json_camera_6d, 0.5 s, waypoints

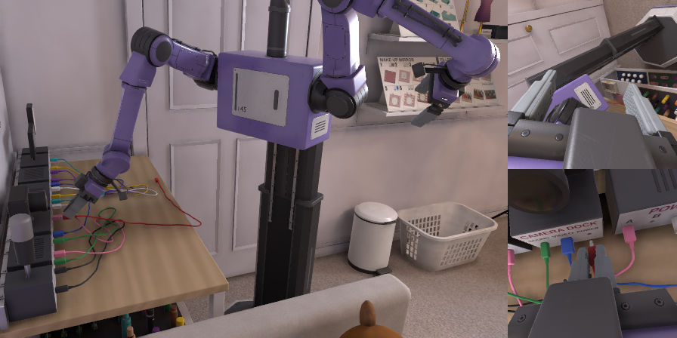R -537 126 1257, -66 75 1, -39 -36 85, 12. L 427 -164 1106, -22 36 91, -24 88 -41, 94. Base. Camera 675, 5 -93 -36
{"right": {"position": [-0.537, 0.126, 1.257], "rotation": [-0.643, -0.554, -0.529, -0.390, -0.357, 0.849], "gripper": 0.012}, "left": {"position": [0.427, -0.164, 1.106], "rotation": [0.945, 0.310, 0.101, -0.244, 0.879, -0.410], "gripper": 0.094}, "base": [0.000, 0.000, 0.000]}

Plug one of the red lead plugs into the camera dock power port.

{"right": {"position": [-0.546, 0.153, 1.260], "rotation": [-0.640, -0.550, -0.537, -0.412, -0.344, 0.844], "gripper": 0.000}, "left": {"position": [0.427, -0.165, 1.107], "rotation": [0.945, 0.310, 0.101, -0.244, 0.879, -0.410], "gripper": 0.094}, "base": [0.000, 0.000, 0.000]}
